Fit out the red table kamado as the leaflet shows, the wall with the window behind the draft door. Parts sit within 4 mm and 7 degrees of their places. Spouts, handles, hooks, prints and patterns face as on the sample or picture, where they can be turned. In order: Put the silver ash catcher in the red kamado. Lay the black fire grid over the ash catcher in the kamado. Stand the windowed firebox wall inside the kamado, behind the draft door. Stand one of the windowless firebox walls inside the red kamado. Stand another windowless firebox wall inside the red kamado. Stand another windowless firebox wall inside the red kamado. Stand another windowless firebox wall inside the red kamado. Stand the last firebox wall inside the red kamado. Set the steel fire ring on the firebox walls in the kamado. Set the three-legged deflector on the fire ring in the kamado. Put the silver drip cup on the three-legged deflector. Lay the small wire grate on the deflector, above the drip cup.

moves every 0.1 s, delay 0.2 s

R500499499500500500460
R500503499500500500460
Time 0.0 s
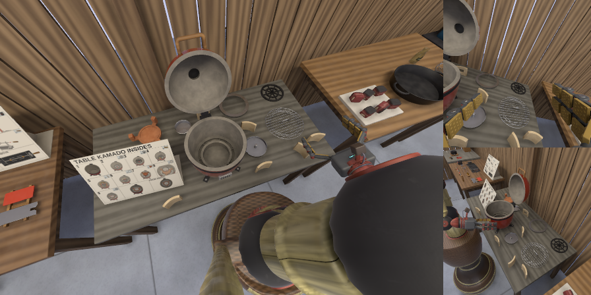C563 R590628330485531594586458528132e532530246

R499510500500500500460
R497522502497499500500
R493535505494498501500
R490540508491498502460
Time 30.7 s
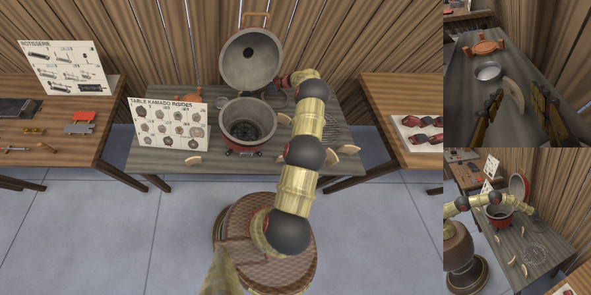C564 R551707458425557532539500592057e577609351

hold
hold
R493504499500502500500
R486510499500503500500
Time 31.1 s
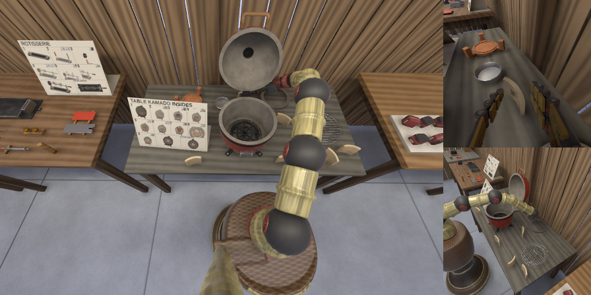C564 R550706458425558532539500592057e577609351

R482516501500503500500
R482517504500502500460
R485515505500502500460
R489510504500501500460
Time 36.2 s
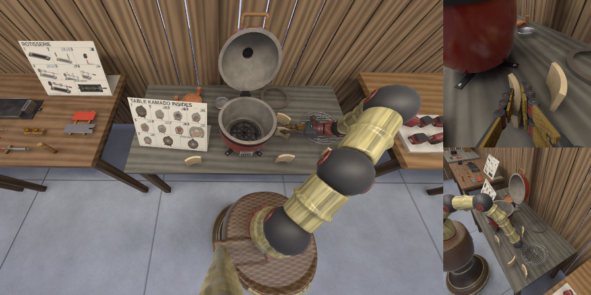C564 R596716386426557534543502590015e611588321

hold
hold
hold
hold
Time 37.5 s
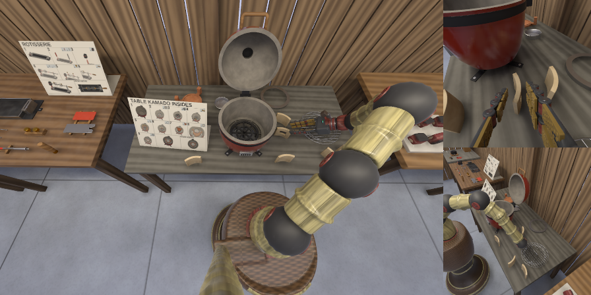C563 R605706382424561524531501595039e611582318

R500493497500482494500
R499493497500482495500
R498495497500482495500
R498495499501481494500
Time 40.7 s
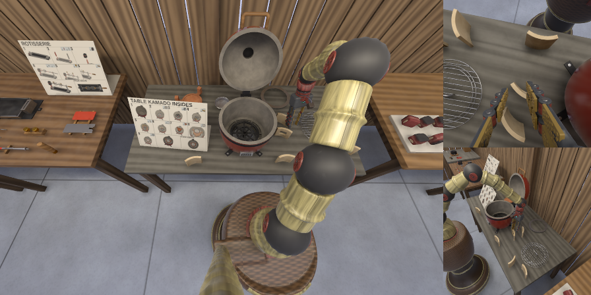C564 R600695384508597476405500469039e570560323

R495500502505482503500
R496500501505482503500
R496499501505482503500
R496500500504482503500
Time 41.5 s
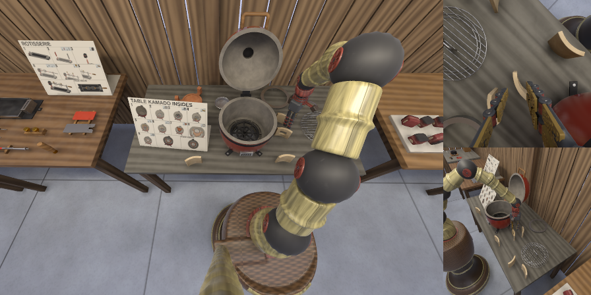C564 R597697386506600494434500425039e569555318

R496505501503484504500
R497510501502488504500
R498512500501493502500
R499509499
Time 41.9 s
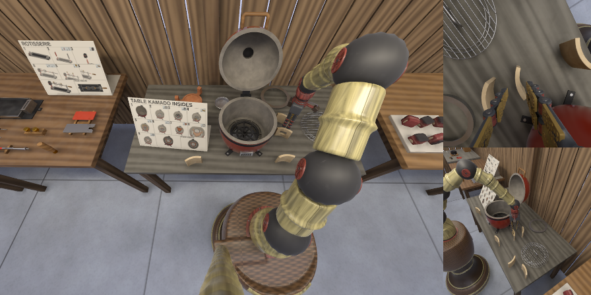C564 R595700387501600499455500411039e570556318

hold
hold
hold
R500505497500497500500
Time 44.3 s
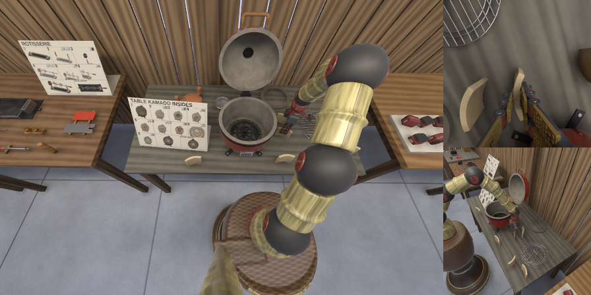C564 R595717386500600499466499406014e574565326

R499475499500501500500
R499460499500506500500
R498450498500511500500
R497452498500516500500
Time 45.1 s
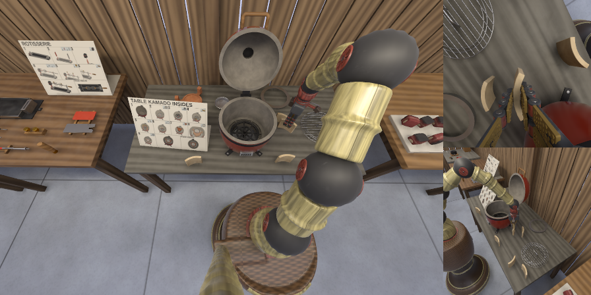C564 R594694385500600500446500416014e569552314

R495474496500519501500
R495474495500519501500
R495474495500519500500
R493475495500519500500
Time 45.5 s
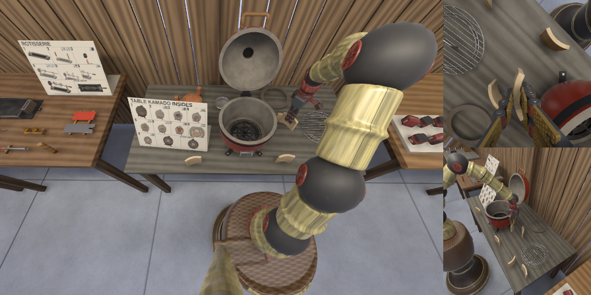C564 R593682384500600500422500437014e566545307

R492476494500519500500
R491476494500519500500
R490477493499519500500
R489477492500519500500
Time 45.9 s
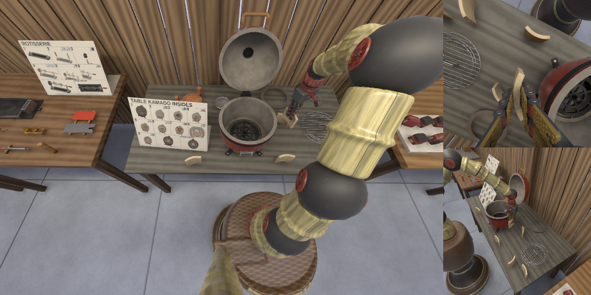C564 R590672382500600500408500462014e563540301

R488478491500520501500
R487479490500520501500
R486481489500519500500
R484483489500519500500
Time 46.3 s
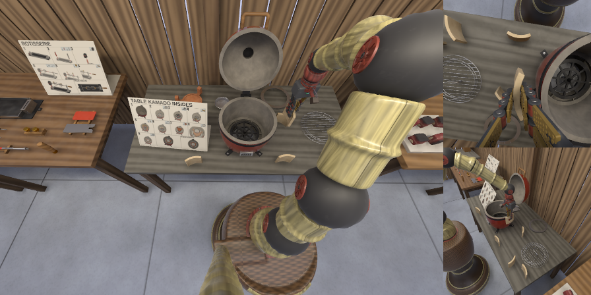C564 R585663379500600500400500490014e560536294

R483484489500519500500
R482487488499519501500
R481488488500519501500
R480489487500519501500
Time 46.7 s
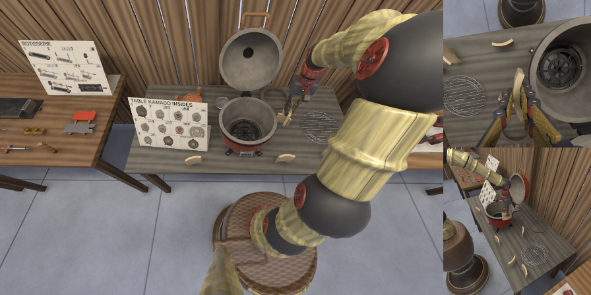C564 R580658375501600500401500515014e557533289

R480489488500519500500
R479490489499519500500
R479492489500520501500
R478494490500520501500
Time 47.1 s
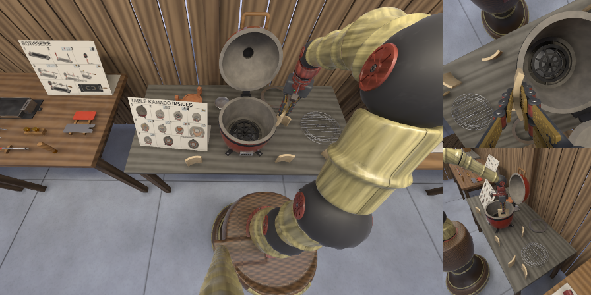C563 R570653370501600500411500546014e552530281

R478496490500519501500
R478498491500519500500
R477500491500519501500
R477502491500519501500
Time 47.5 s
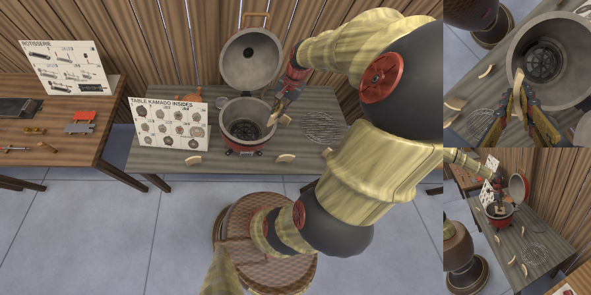C563 R561652366500600500428500569014e549529277

R478503492500519501500
R479504491500520501500
R480506490500520501500
R479508490500519500500e495499503
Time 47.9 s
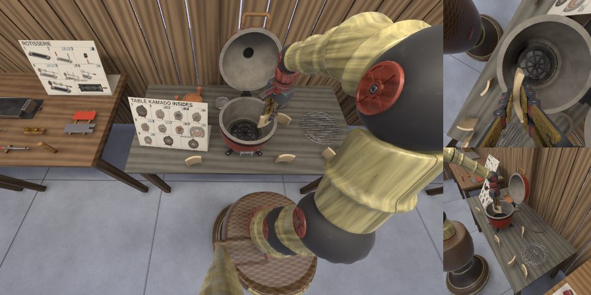C563 R551653363500600500450500587014e547528274

R479510490500519500500e495499505
R478514490500519501500e495501506
R478520490500519501500e494504509
R480530490500517501500e493507516
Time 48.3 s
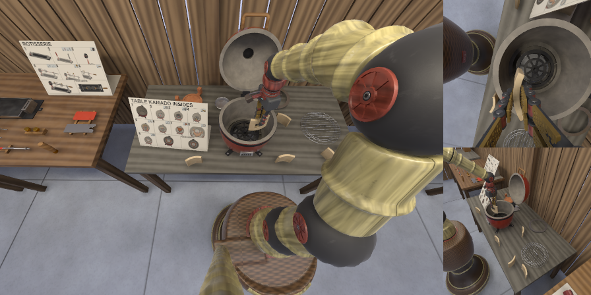C563 R542659359501600500477500597014e545529275

R483540491500514501500e493509524
R490548494500508501500e493513533
R497548497e494516536
R501539498e496515531
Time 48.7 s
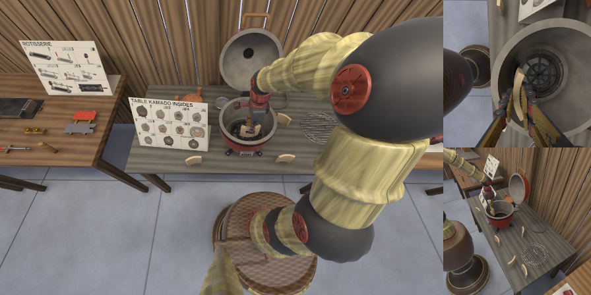C563 R534673356500600499500501600014e542532284

R502527499501500500500e497512523
R502512498e498507513
R501502498e499503506
Re500501504
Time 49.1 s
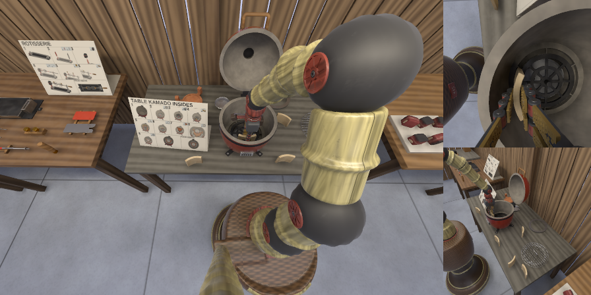C564 R533689355500600499501501600014e541537293

hold
hold
hold
R502498499
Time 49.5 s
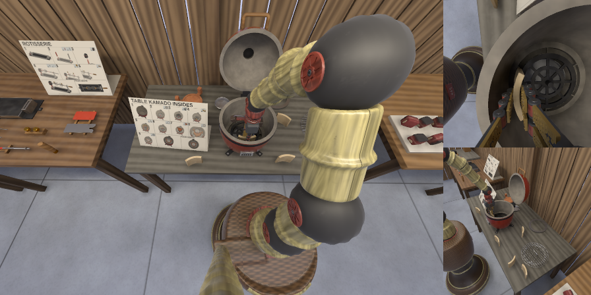C563 R533689356500600500501500600014e541537293

R503498499
hold
hold
hold
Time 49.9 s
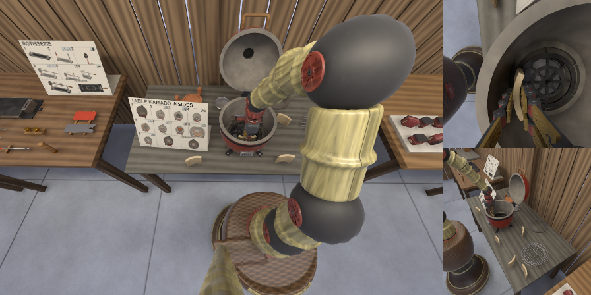C563 R534689355500600500501500600014e541537293

R502508498
R503518497
R503521497
R502515499
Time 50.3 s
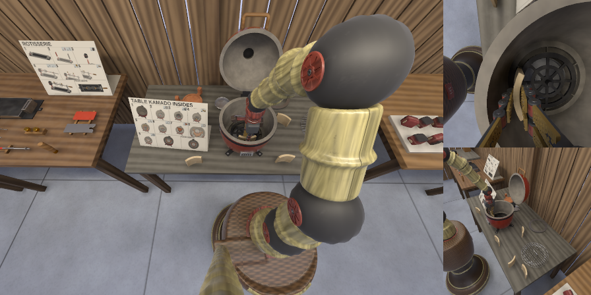C563 R534692355500600500501500600014e541538297

R501507499
hold
R501498499
hold
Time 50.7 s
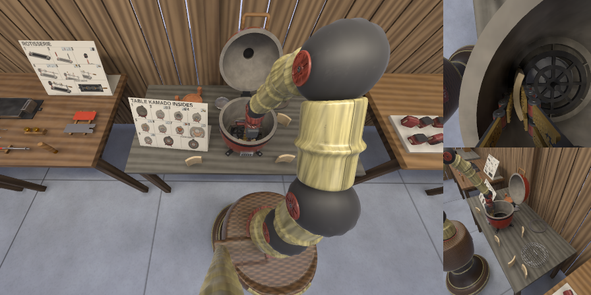C564 R535698355500600500501500600014e541541299

hold
R501502499
R501505499
R501504499
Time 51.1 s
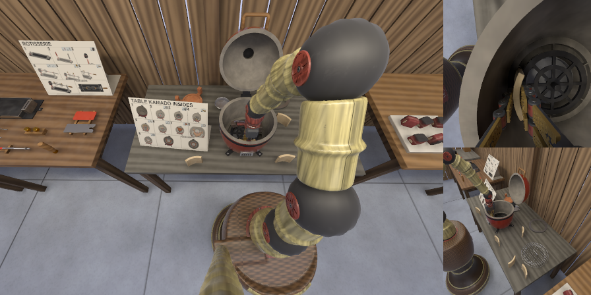C563 R535698355500600500501500600014e541541300

R501501499500501500510
R501499499500501500508
hold
hold
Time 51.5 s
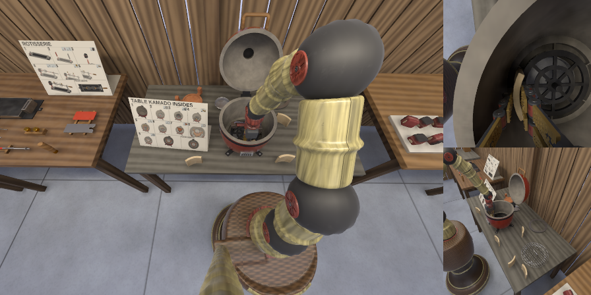C563 R535700355500600500502500600014e541542301

hold
hold
hold
hold
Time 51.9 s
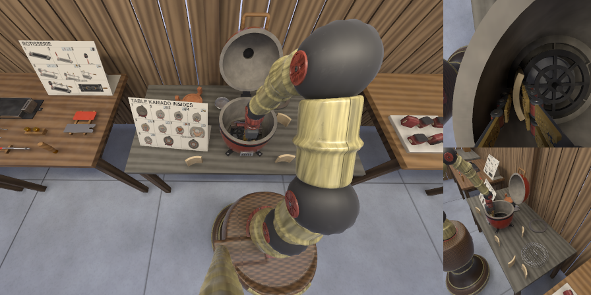C563 R535700355500600500502500600022e541542301

R501488499
R501477500
R502463501
R504455502
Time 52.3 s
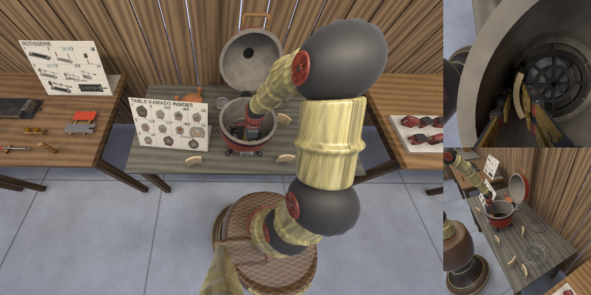C564 R535696355500600500502500600022e541539297

R510451506
R518453509500500500516
R526459507
R532466502
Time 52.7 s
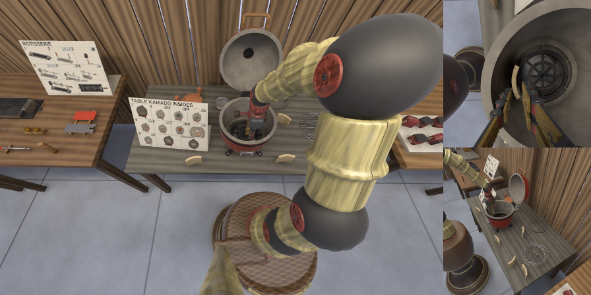C563 R539677358500600500502500600022e544532285

R540476493499500500500
R546484487
R549494483500499499500
R551502481500498499500
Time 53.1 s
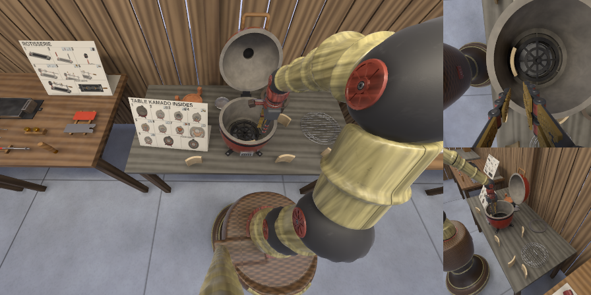C563 R551667356499600500502500600030e547530278

R550512481499498499500
R548520483499498499500
R543527486
R537532488
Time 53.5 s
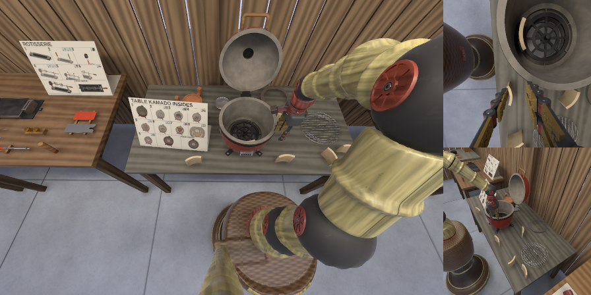C563 R574671349499600500499500600038e554530276

R530539490
R524545492
R516548494
R510546496
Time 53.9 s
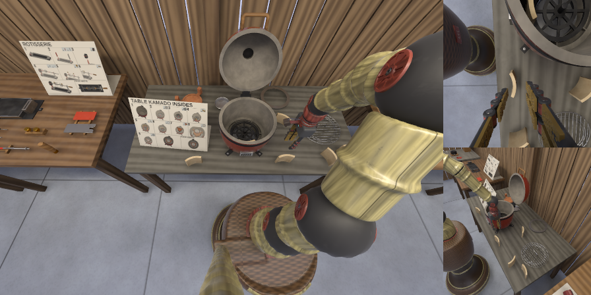C563 R587687345499600499499501600038e562535286

R504536497
R501525498
R499513499
hold
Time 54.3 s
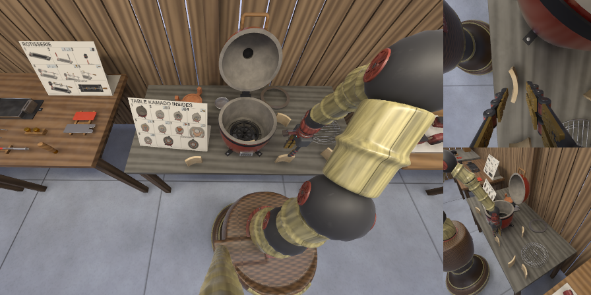C564 R589702344499600499499501600038e567542295

hold
hold
hold
hold
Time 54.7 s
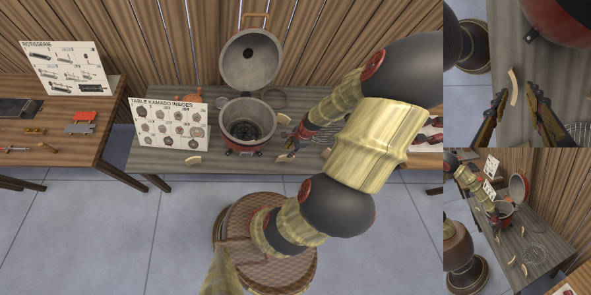C563 R590704344500600500499500600038e569544298

R498499499
hold
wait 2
R501506497
R503515496500499500500
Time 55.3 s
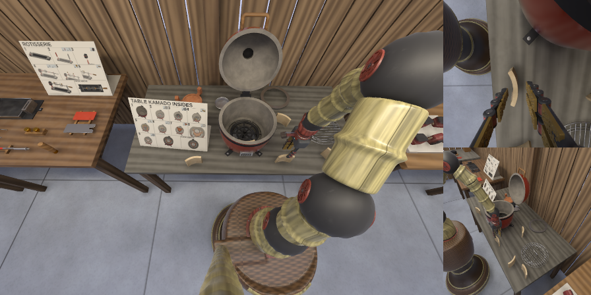C563 R589704344500600500499500600038e568544298

R503523496
R501525498501499500462
R500522498
R500515499
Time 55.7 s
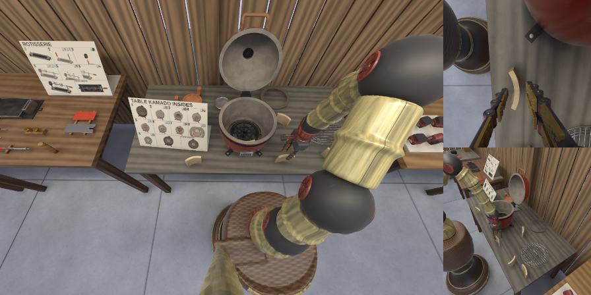C563 R590712343500600499498501600038e572549304

R499507499
hold
hold
hold
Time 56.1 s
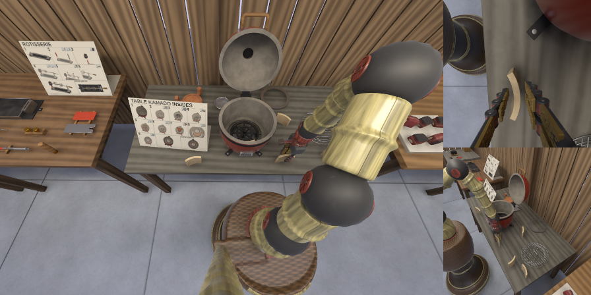C564 R590718343500600500497500600027e573552307

hold
hold
R500488500
R500475500
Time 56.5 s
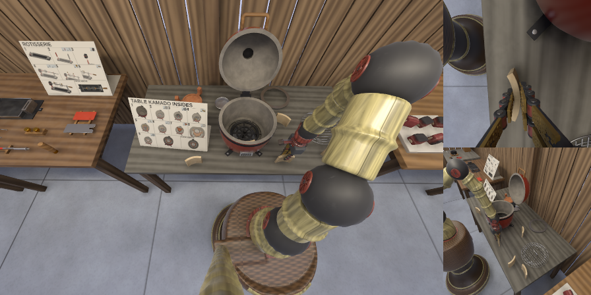C563 R590718343500600500497500600012e574552307

R499460500
R497450500500499500500
R495444501499497500500
R493443503499494500500
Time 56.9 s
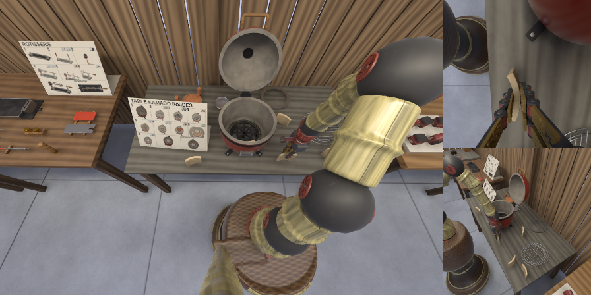C564 R590706342500600500497499600011e568543296

R490444504500490500500
R487445506500488500500
R482446508500486500500
R478449510499485500500
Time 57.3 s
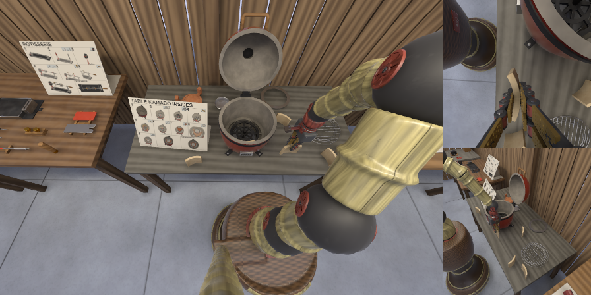C563 R587683344500600501486500599011e559533281

R473455512499485501500
R469461515500486501500
R463469517500486501500
R458474520500486501500
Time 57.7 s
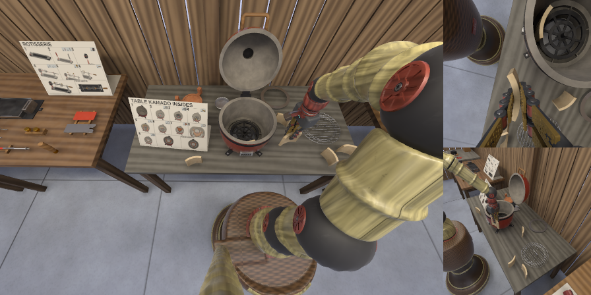C563 R577663349500600500466500594011e552528271

R454482523500485501500
R452488526500484501500
R452495527500484501500
R453501529501485501500
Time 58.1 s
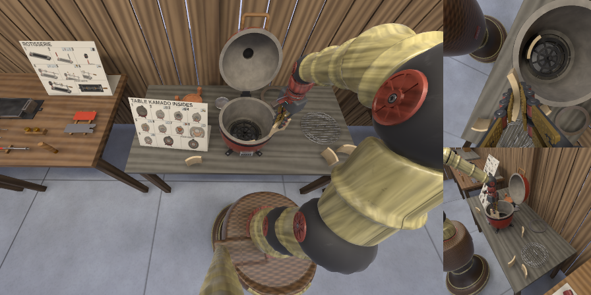C563 R560654358501600499447501585011e548528273

R455508530501485501500
R456513531501485501500
R457516531500485501500
R458517531500485501500
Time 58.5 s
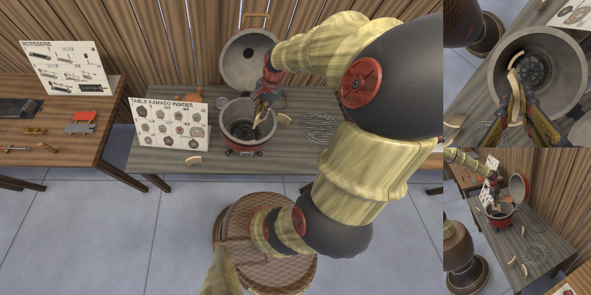C563 R541656371501600499429501571011e544531285

R459520530501487501500
R460523528501489501500
R467528523501492501500
R476533517
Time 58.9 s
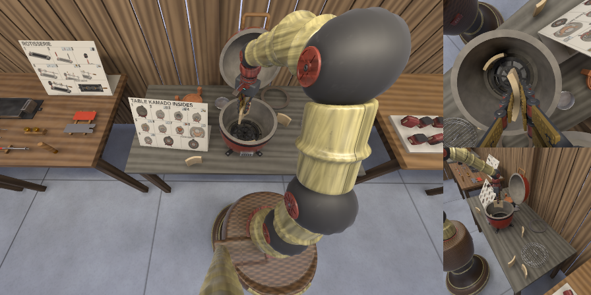C564 R523664383501600499417501555011e537539299

R487540509501498501500
R496543503
R500537499
R501526499
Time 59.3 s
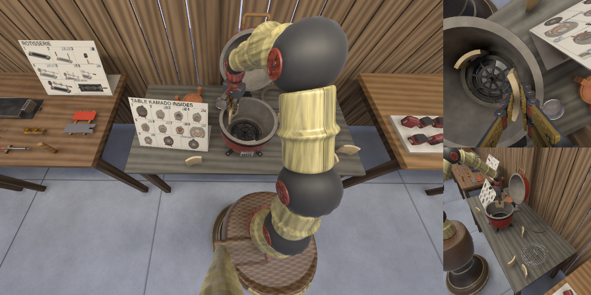C564 R514680390501600499414501550011e533547310

R501513499
hold
hold
hold
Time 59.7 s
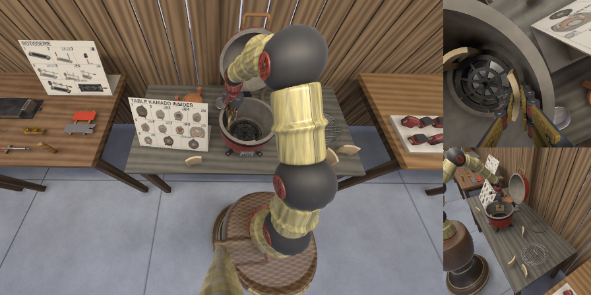C564 R514690389500600500414501550011e532550314

hold
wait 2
R502497499
hold
hold
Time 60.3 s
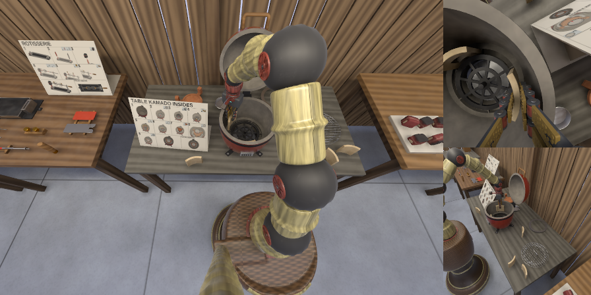C564 R514690390500600500414500550011e532550314

hold
R503508500
R504517500500501500500
R503520499
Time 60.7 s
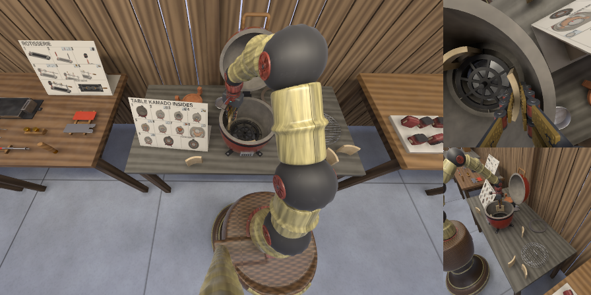C564 R515689390500600500414500550011e532550314

R502515499
R501508498
hold
hold
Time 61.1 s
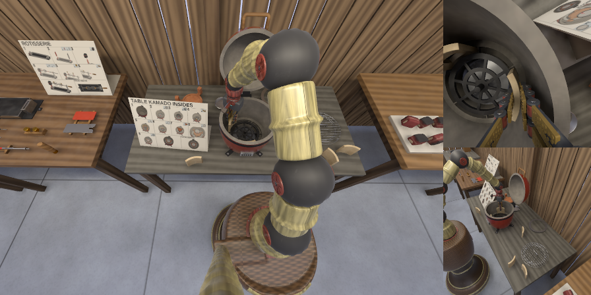C564 R516698390501600499414501551011e531554318

Re500499506
hold
hold
R501503499
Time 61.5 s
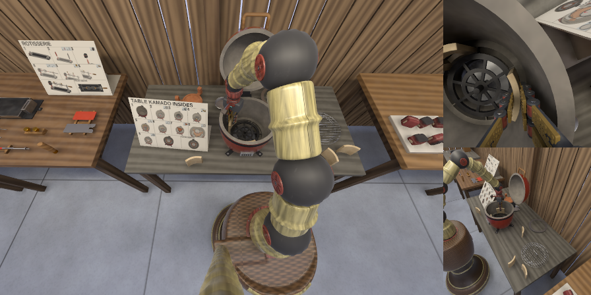C564 R515698390500600500414500551011e531554319

R501506499
hold
R501500499500500501510
R501500499500500501508
